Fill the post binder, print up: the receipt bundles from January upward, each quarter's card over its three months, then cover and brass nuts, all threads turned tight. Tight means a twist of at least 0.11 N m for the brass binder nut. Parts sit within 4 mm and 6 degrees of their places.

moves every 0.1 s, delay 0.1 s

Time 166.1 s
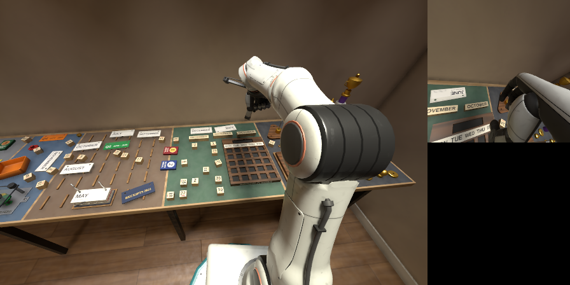C544 R546620427502600500542499591034t521528662i522605664m509562606r486558593l469555585e539542293

R483504521503471502500
R485511520502473502500
R488521518502477502500
R493536511502485502500
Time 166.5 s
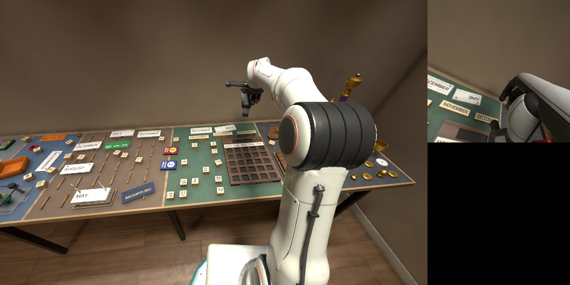C544 R538623437501600502500498600034t521528662i522605664m509562606r486558593l470555585e541546301

R498549503
R500550499502499501500
R501545499
R501534499
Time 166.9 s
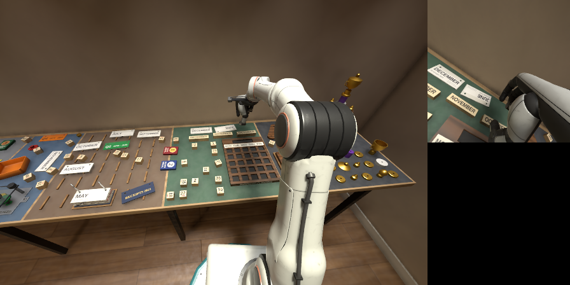C544 R536643439500600503490497599034t521528662i522605664m509562606r486558593l469555585e542549306

R501523498
R501510498
hold
hold
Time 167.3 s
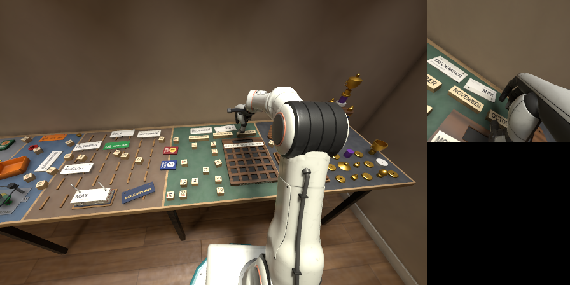C544 R537652439500600504490496599034t521528662i522605664m509562606r486558593l469555585e542550308

hold
Rt502501500i500502500
Rt529514502i499518504m499501514r500499504
Rt561539494i503551503m497524553r500501530l501497510
Rt572566475i509578487m496592570r495546572l493518549
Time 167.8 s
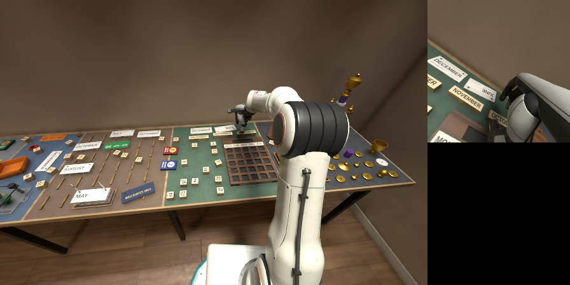C544 R537652439500600504490496599033t539535665i521617667m508561615r486557596l470555585e542550308

Rt547582455i511573471m498640532r489621559l480573560
Rt502581448i513545472m500628482r490643509l471613526
Rt479557462l480597487
R500499499t488523483i505503497m501514488r501524486l491541481
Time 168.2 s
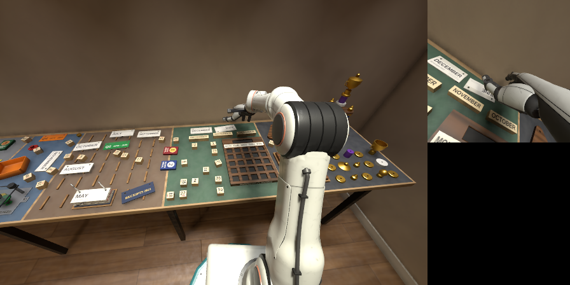C544 R537652439500600504490496599052t597631614i535701640m506707655r475687655l445646643e542550308

Rt492501503i502491509m500478516r501495504l499511490
Rt492485519i503483516m501408531r503448527l501485511
Rt479477525i503466526m501357485r507381503l512432520
Rt467473521i502464524m502376426r510367443l524389485
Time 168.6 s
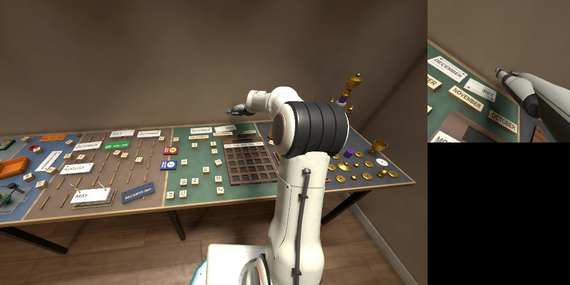C544 R537652439500600504490496599014t580636618i540690652m506651679r477665666l443659634e542550308

R500499499500500500500t469483511r508413417l523408440
Rt483491503i500487506r503477438l519458437
Rt495496500m500499490
Rt500496502m500501492
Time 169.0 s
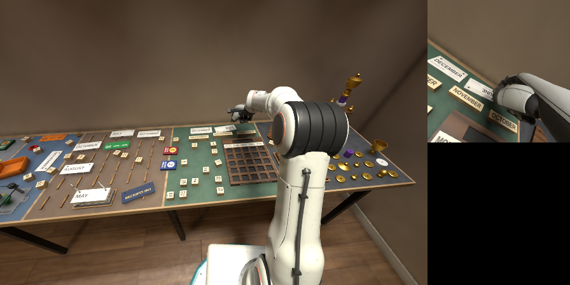C544 R537652439500600503490497599000t547614634i541657672m508556598r486551590l469552585e542550308

R499501501t500497501r500500497l501500497
R492507505r500500497l500500497
R485515510t500499499r500500497
R478522515t499500499r500501498l500500497
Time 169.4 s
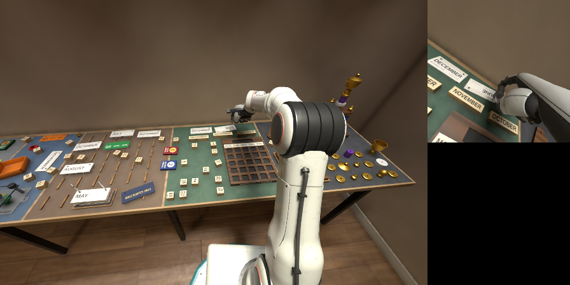C544 R534654441500600503490497599000t547611635i541656672m508557591r486551586l469552581e541552311

R477523516l500501498
R482520512r500501499
R489516507r500501499l500501499
R495514503l500501499
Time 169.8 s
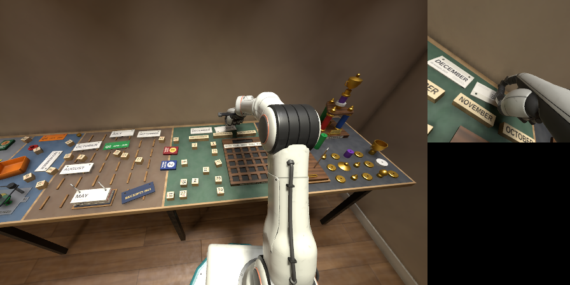C544 R526664447500600503490497599000t546611634i541656672m508557591r486553584l469553578e538558318

R499513499
R503508495
R506504490
R508501488
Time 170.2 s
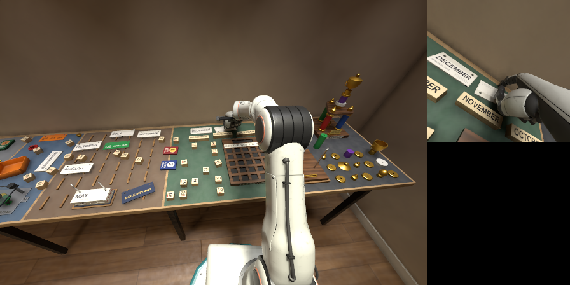C544 R525669446500600503490497599000t546611634i541656672m508557591r486553583l469553577e538558319

R507500487
R507499486i500499501
R506498487
R504495490
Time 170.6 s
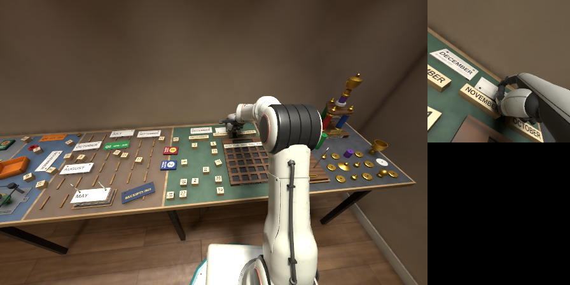C544 R528669441500600504490496599000t546611634i541657672m508557591r486553583l469553577e539555315

R499492493
R492490493
R483492491
R473495488
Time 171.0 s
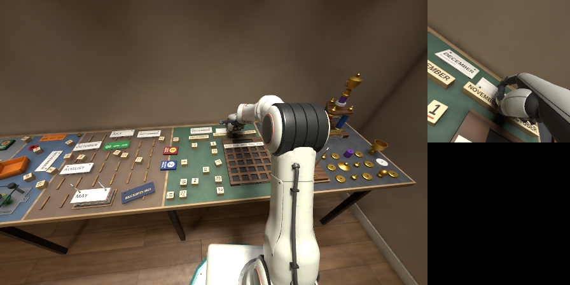C544 R526667438500600504490496599000t546611634i541656673m508557591r486553583l469553577e538552311

R467498484
R466499482
R470500484
R478503489
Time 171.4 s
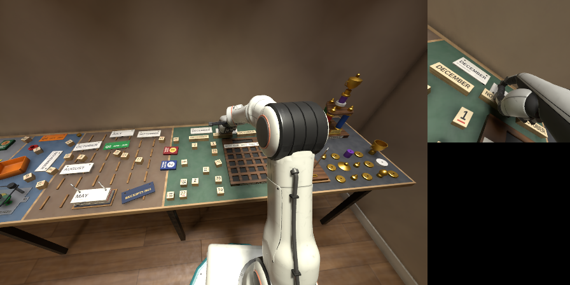C544 R512666431500600504490496599000t546611634i541656673m508557591r486553583l469553577e533549307

R489506493
R499508497
R506507499
R511503500
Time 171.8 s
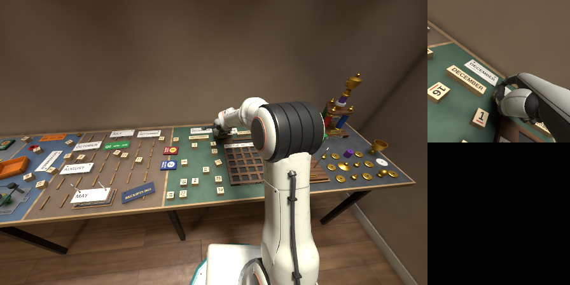C544 R508669429500600504490497599000t546611634i541656673m508557591r486553583l469553577e532550308

R515500500
R518500500
R520500501i499500500
R522499501
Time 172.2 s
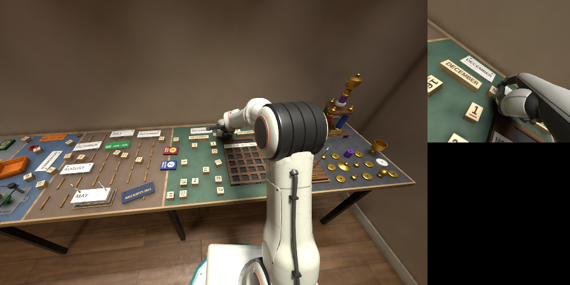C544 R515669429500600504490496599000t546611634i541656672m508557591r486553583l469553577e535550308

R523499501
R524499502
R524500502i500499500
R523500501
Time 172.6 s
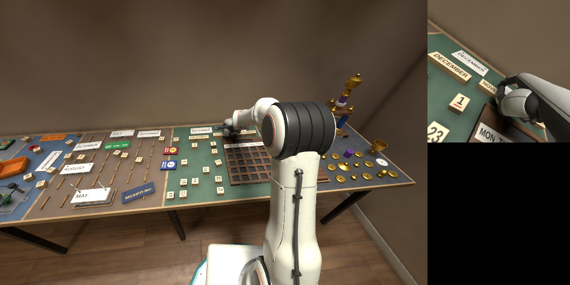C544 R525669431500600504490496599000t546611634i541657672m508557591r486553583l469553577e538550308

R524499501i500498500
R524499502
R524500502
R523500501
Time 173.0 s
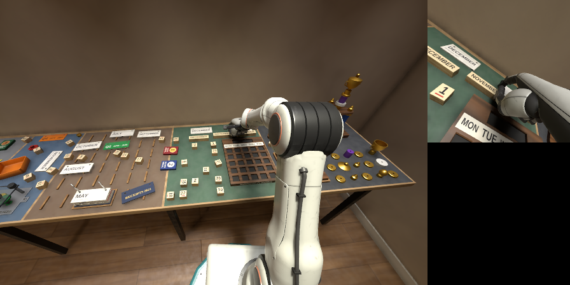C544 R535669432500600504490496599000t546611634i541655672m508557591r486553583l469553577e542551309

R523500501
R525500501
R524500501
R522499501i499500500
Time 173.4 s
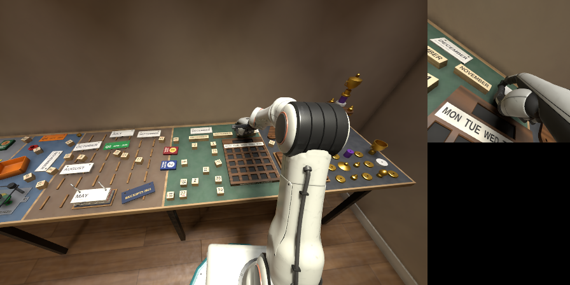C544 R545669433500600504490496599000t546611634i541655672m508557591r486553583l469553577e546551310

R521499501
R518500501
R514500501
R513499500i500499501
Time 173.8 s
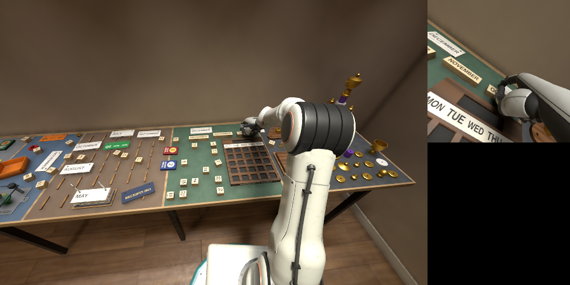C544 R553670433499600504490496599000t546611634i541656672m508557591r486553583l469553577e549552311

R511496500
R506490500i500500501
R503484499
R504481498i500501500
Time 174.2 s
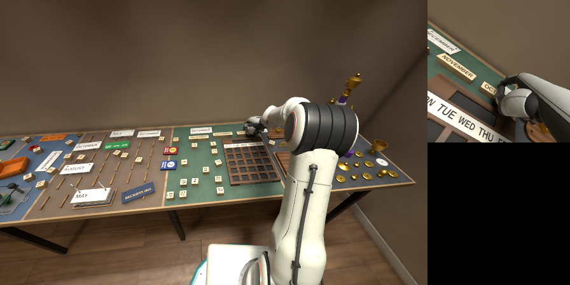C544 R557667434499600504490496599000t546611634i541656673m508557591r486553583l469553577e549552310

R511481498
R522483497
R532485495
R537484495
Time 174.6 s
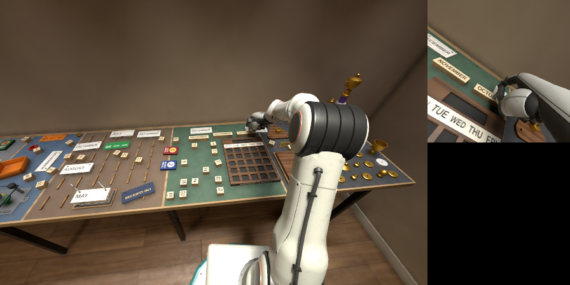C544 R564660433500600504490496599000t546611634i541656673m508557591r486553583l469553577e552550307

R536484495
R529487495
R519491497
R510495498
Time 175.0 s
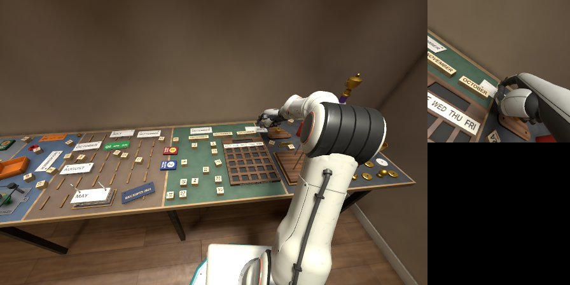C544 R578654431499600504490496599000t546611634i541656673m508557591r486553583l469553577e556550306

hold
hold
hold
hold
